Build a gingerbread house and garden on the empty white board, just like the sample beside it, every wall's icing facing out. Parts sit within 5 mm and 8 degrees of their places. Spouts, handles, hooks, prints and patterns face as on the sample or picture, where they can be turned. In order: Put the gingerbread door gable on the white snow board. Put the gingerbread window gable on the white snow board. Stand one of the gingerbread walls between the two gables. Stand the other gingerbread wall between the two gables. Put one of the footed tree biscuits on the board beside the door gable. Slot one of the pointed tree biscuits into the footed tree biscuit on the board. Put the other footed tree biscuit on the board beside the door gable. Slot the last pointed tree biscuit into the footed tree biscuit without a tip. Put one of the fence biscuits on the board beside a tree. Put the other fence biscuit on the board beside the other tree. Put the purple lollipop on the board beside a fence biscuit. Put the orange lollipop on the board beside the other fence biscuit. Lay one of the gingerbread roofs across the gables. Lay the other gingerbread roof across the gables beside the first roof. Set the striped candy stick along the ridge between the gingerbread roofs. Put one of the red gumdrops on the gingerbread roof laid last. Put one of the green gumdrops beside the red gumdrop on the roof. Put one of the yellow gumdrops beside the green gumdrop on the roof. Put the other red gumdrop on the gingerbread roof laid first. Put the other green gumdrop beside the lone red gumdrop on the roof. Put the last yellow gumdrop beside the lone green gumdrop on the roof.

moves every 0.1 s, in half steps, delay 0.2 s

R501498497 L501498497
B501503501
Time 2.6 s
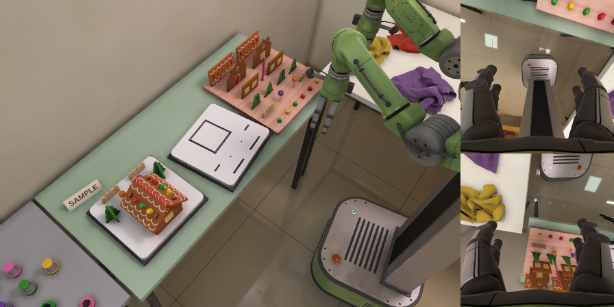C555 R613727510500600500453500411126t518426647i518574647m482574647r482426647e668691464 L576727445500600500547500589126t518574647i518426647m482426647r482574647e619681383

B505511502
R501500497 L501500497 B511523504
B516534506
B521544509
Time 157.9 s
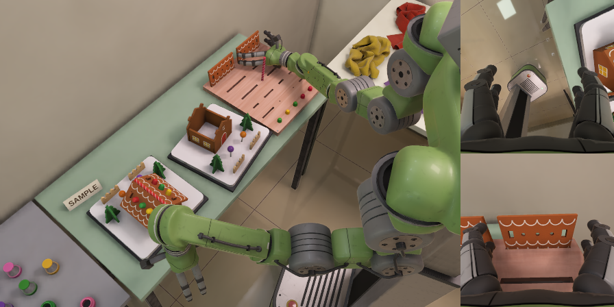C555 R525762559424517563564500577126t518414639i518585640m482584640r482415640e597719454 L472740330500600500458500591126t518574647i518426647m482426647r482574647e545704326

R487500511t500503502i500495503m500495503r500505503
R490500508t500507503i500488506m500488505r500512505
R495498504t500501500i500501500m500501499r500499499
Rr500496498
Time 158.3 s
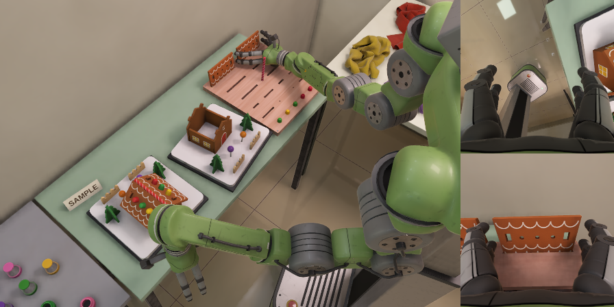C555 R522763562424517563564500577126t518416641i518583641m482582642r482418642e595718457 L472740330500600500458500591126t518574647i518426647m482426647r482574647e545704326

Ri500507497m500507497r500494498
Ri500503498
R501498497r500499500
Rr500501500
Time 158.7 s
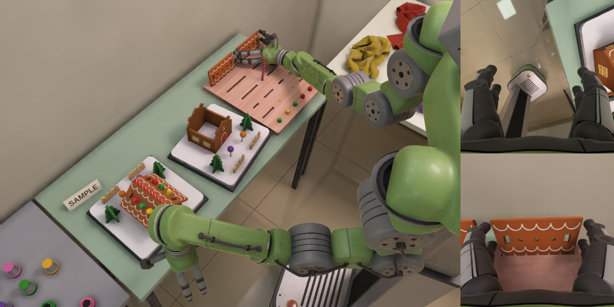C555 R521763562424517563564500577126t518418641i518582642m482581642r482418642e595718458 L472740330500600500458500591126t518574647i518426647m482426647r482574647e545704326

R500498496m500499500
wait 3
R500498500t500504503i500495503m500497502r500506503
R498498501t500510506i500490506m500491506r500511506
R498498501t500511505i500489505r500511505
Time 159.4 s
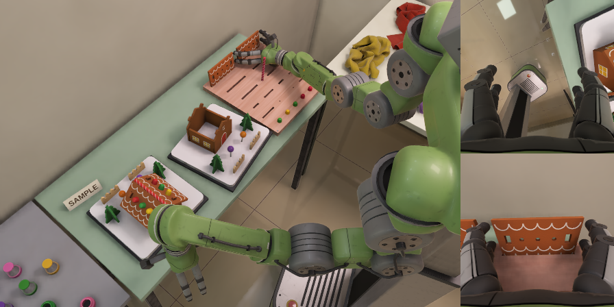C555 R521763562424518563564500577126t518417641i518583641m482583641r482417641e595718458 L472740330500600500458500591126t518574647i518426647m482426647r482574647e545704326

Rt500506502i500497501m500496502r500502501
Rt500502500i500492503m500493502r500506502
Rt500508503i500481506m500483505r500516505
Rt500514504i500473507m500475506r500525506
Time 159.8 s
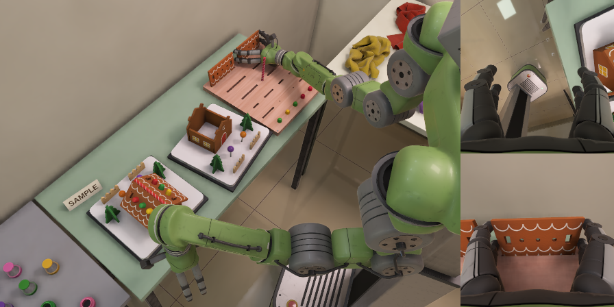C555 R521763562425517563564500577126t518424645i518578644m482579644r482424645e594718458 L472740330500600500458500591126t518574647i518426647m482426647r482574647e545704326

Ri500475507m500477507
Ri500477506
Rr500524506
hold
R500494500t500512504i500479506m500481505r500521506
R500490500t500509503i500483505m500485504r500517505
R498482501t500507503i500486505m500488504r500514505
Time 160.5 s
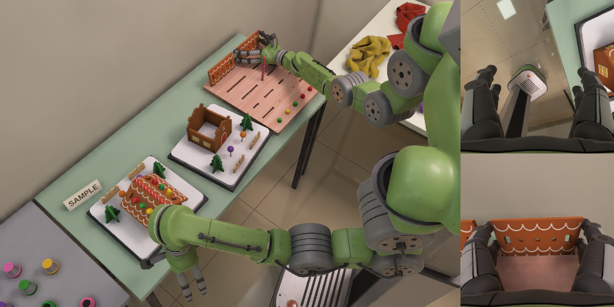C555 R521763562425518563564500577126t518425645i518576645m482576645r482425645e594718458 L472740330500600500458500591126t518574647i518426647m482426647r482574647e545704326

R498476501t500506502i500488504m500491503r500512504
R498470501t501505502i500490504m500492503r500511504
R500466500t501506502
R500460500502496495500
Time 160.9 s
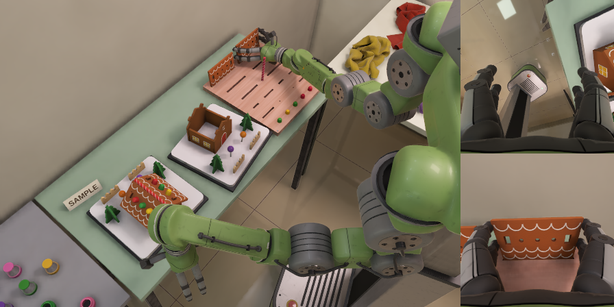C555 R520760563425518563564500577126t518424645i518576645m482576644r482424645e594717458 L472740330500600500458500591126t518574647i518426647m482426647r482574647e545704326

R502460499501494487500t500512504i500481506m500484505r500520506
R502456495501488474500t500514504i500477506m500479506r500524506
R501458485500482464500t500514504i500476506e502450499
R495458463500474455500t500514504m500478506
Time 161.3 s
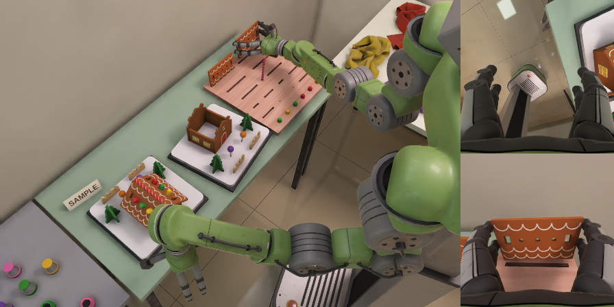C555 R520753563424522561562496578126t518424645i518577645m482577644r482424645e595712458 L472740330500600500458500591126t518574647i518426647m482426647r482574647e545704326

R489466440500468449500e499466479
R478474412498464448500t500511503i500480505m500483505r500519505e495484470
R471480393498460449500t500509503i500484505m500486504r500516505
R465482383498454454500t500507503i500486505m500488504r500514505
